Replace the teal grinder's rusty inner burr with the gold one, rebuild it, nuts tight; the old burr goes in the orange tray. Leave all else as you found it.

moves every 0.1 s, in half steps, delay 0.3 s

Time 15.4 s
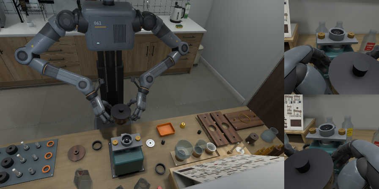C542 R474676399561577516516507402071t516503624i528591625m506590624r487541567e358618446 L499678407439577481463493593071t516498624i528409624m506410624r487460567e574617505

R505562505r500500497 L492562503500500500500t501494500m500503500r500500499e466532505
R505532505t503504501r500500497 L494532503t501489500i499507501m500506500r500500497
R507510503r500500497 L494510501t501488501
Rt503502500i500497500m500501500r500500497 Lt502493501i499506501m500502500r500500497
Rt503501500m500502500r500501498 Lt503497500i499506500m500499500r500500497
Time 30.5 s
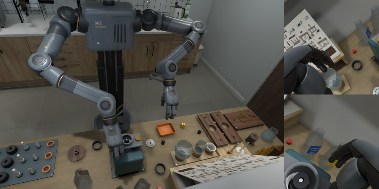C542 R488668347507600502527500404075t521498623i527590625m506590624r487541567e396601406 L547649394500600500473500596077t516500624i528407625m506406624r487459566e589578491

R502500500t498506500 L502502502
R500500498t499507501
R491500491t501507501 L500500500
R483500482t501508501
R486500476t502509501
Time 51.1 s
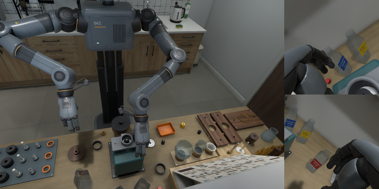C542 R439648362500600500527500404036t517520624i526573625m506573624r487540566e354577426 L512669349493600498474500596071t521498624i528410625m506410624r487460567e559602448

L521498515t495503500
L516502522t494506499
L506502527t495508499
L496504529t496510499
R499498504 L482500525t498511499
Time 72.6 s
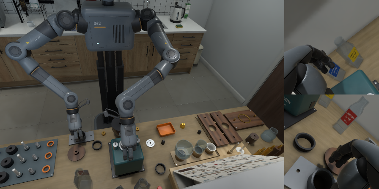C542 R426702388500600500526500404072t517502624i528591625m506591625r487540566e351600439 L499668345500600501473499596066t520493623i527410624m506410624r487460567e548598439

R515406457 L513502516t497505500
R518412449 L503500518t498507500
R519414442 L495500519t500508500
R521414440 L487500518t501510500
R519414440 L476500514t502511500e498498498
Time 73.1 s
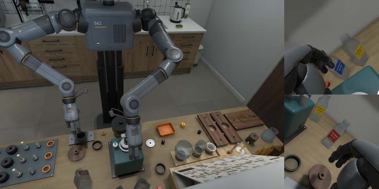C542 R430675381500600500527500404072t517502624i528591625m506591625r487540567e349584434 L505668348500600500473500596061t515488623i527410624m506410624r487460567e553598442

R518420445 L471498507t504511500e489498492
R513434453 L465498499t507510500e482500489
R507452465 L466498489t510507500
R501474482 L473496482t512500501
R499494492 L484496474t512495501
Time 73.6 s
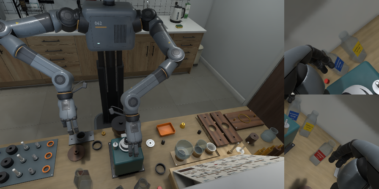C542 R436652365500600500527500404072t517502624i528591625m506591625r487540567e352576428 L503668351500600501473499596072t509499623i527410624m506410624r487460567e553598442

L502498473t507492501
R506502497 L515500481t503492501
R506500501 L521500491t499494501
R505498503 L526498500t496495500
L526498508t495497500
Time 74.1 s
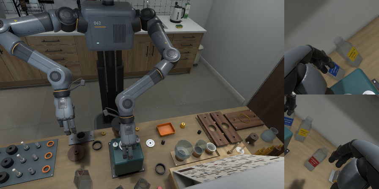C542 R436648362501600500526500404072t517502624i528591625m506591625r487540567e352575427 L499668346500600501474499596074t523501623i527410624m506410624r487460567e548598439

R502500502 L524500512
L519502517t491505500
L512504522t489508499
L500504526t489511499
R498498502 L486502525t492514499
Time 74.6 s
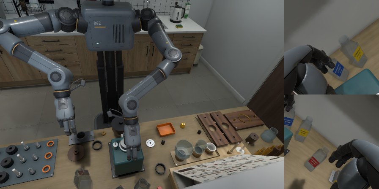C542 R437648361501600500527500404072t517502624i528591625m506591625r487540567e353575427 L504667346500600500473500596061t524488624i527410624m506410624r487460567e552598441

R494498503 L474500516t497514499
L473500506t501511499
L476500502t505507499
R498500498 Lt507502500
Lt509499501
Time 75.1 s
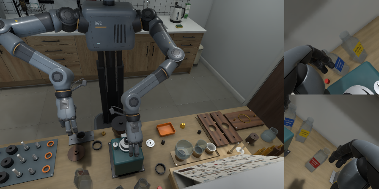C542 R437648362500600500527500404072t517502624i528591625m506591625r487540567e353575427 L503668351500600500473500596072t508499623i527410624m506410624r487460567e553599443

Lt509496501
Lt508494501
L497498496t507492501
R502502498 L499498496t506491501
R502502498 Lt504491501
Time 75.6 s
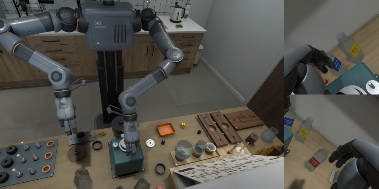C542 R437648362500600500527500404072t517502624i528591625m506591625r487540567e352575427 L501668351500600501474499596078t515505622i527410624m506410624r487460567e553599442

Lt503490501
Lt502489501
Lt501487501
L496498490t501486501
L490498485t501485501e488494490
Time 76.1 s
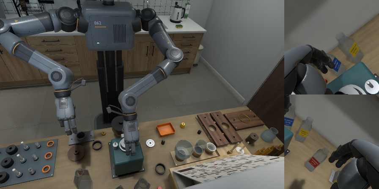C542 R437648362500600500527500404072t517502624i528591625m506591625r487540567e352575427 L501668352500600501474499596076t519503623i527410624m506410624r487460567e553599442

Re502494498 L489498480t501484501e484494486
L494498475t500483501e482496489
L504500475t498484500e487498492
L513500478t496488500e493496495
L518500487t496496500
L517498495t498506500
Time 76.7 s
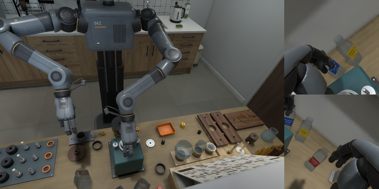C542 R436648362501600500527500404072t517502624i528591625m506591625r487540567e353574427 L498667348500600500473499596066t521492624i527410624m506410624r487460567e549598439

L518498501t499510500
L517500507t500510499
L514502514t499509499
L509502521t498510499
L502502524t498513499
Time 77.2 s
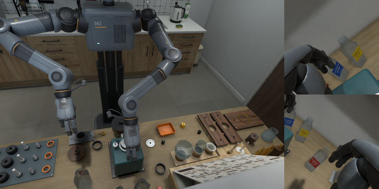C542 R437648362500600500527500404072t517502624i528591625m506591625r487540567e353574427 L503667345500600500473500596062t518488624i527410624m506410624r487460567e551597440

L490502526t498515499
L479502522t500516499
L470502515t502515499
R494500501 L466500503t505510499
L468498493t506504500
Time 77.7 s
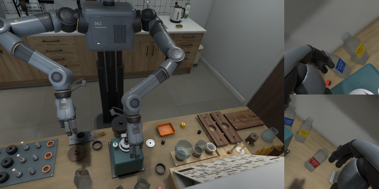C542 R438648362500600500527500404072t517502624i528591625m506591625r487540567e353574427 L505667350500600500473500596067t513493623i527410624m506410624r487460567e554598443

L479498483t506498501
L491498479t504495501
R504500499 L503500481t502492501
L512500484t500492501
L516500487t498493501
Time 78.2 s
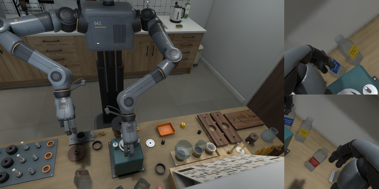C542 R436648362500600500527500404072t517502624i528591625m506591625r487540567e352574427 L498667349500600500474500596080t518506622i527410624m506410624r487460567e550599440

R502500500 L523500492t495493501e508490501
R504500499 L528500500t494493500
L532502507t492495500
L531504515t490497500
L520504523t489503500
